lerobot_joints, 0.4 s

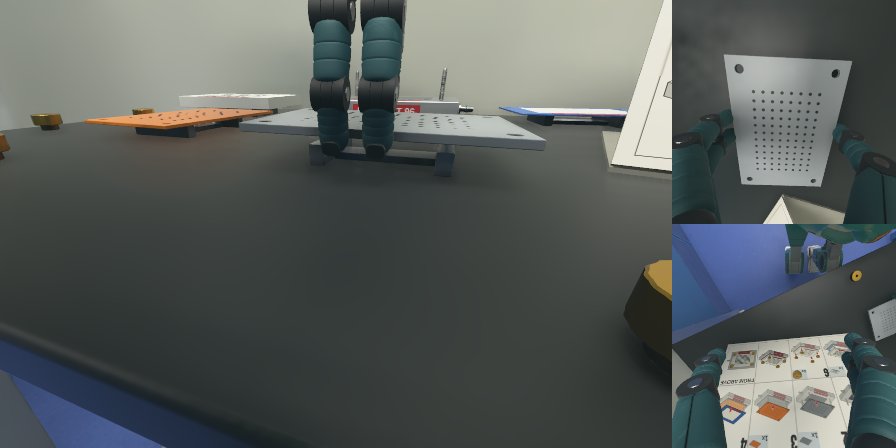R joints 160 80 -73 119 138 -107 -7, 330 -171 257, 0 0 -100, 0 100 0, 126, tips 0 -75 146, 12 74 147, -12 74 147. L joints 161 83 -115 144 -71 69 107, 341 180 32, 1 0 -100, 91 41 0, 106, tips 0 62 146, 12 -60 147, -12 -60 147. Torso joints 288. Base. Head 40 25. Camera 156 59 51, 69 58 -42, 64 -77 0
{"right_j1.pos": 159.9, "right_j2.pos": 80.1, "right_j3.pos": -72.7, "right_j4.pos": 119.0, "right_j5.pos": 137.7, "right_j6.pos": -107.3, "right_j7.pos": -7.2, "right_grip.pos": 100, "right_thumb_x.pos": 0.0, "right_thumb_y.pos": -74.9, "right_thumb_z.pos": 145.6, "right_index_x.pos": 11.5, "right_index_y.pos": 73.6, "right_index_z.pos": 146.7, "right_middle_x.pos": -11.5, "right_middle_y.pos": 73.6, "right_middle_z.pos": 146.7, "left_j1.pos": 160.9, "left_j2.pos": 82.6, "left_j3.pos": -115.5, "left_j4.pos": 143.9, "left_j5.pos": -71.4, "left_j6.pos": 69.3, "left_j7.pos": 107.4, "left_grip.pos": 84, "left_thumb_x.pos": 0.0, "left_thumb_y.pos": 62.3, "left_thumb_z.pos": 146.1, "left_index_x.pos": 11.5, "left_index_y.pos": -60.4, "left_index_z.pos": 147.0, "left_middle_x.pos": -11.5, "left_middle_y.pos": -60.3, "left_middle_z.pos": 147.2, "t1.pos": 288.0, "forward.pos": 0.0, "left.pos": 0.0, "turn_left.pos": 0.0, "pan.pos": 40.0, "tilt.pos": 25.0}

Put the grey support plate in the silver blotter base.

{"right_j1.pos": 159.8, "right_j2.pos": 80.0, "right_j3.pos": -72.7, "right_j4.pos": 119.0, "right_j5.pos": 137.7, "right_j6.pos": -107.3, "right_j7.pos": -7.2, "right_grip.pos": 100, "right_thumb_x.pos": 0.0, "right_thumb_y.pos": -74.9, "right_thumb_z.pos": 145.6, "right_index_x.pos": 11.5, "right_index_y.pos": 73.6, "right_index_z.pos": 146.8, "right_middle_x.pos": -11.5, "right_middle_y.pos": 73.6, "right_middle_z.pos": 146.8, "left_j1.pos": 156.4, "left_j2.pos": 86.9, "left_j3.pos": -103.2, "left_j4.pos": 138.7, "left_j5.pos": -65.4, "left_j6.pos": 79.3, "left_j7.pos": 101.5, "left_grip.pos": 72, "left_thumb_x.pos": 0.0, "left_thumb_y.pos": 52.5, "left_thumb_z.pos": 147.4, "left_index_x.pos": 11.5, "left_index_y.pos": -53.3, "left_index_z.pos": 148.1, "left_middle_x.pos": -11.5, "left_middle_y.pos": -53.2, "left_middle_z.pos": 148.3, "t1.pos": 288.0, "forward.pos": -0.2, "left.pos": 0.1, "turn_left.pos": 0.0, "pan.pos": 40.0, "tilt.pos": 25.0}
